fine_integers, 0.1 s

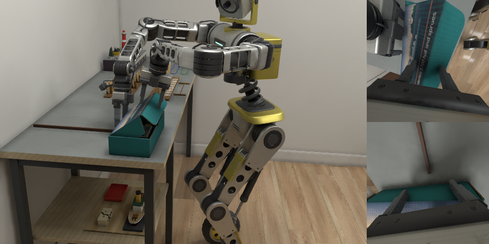R 508 0 829, 9 19 -98, -39 -90 -21, 104. L 408 87 930, 19 -8 -98, -90 39 -21, 57. Base. Camera 711 1482 1405, -28 -89 -36, -96 29 3
50836,-21,82950,-28716,5933,-655,10404,40841,8704,92973,-16549,25195,-2604,5723,0,0,0

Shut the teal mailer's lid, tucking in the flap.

50822,1,82934,-28721,5921,-632,10403,41900,8283,91258,-16353,24890,-3289,5692,-3,4,1
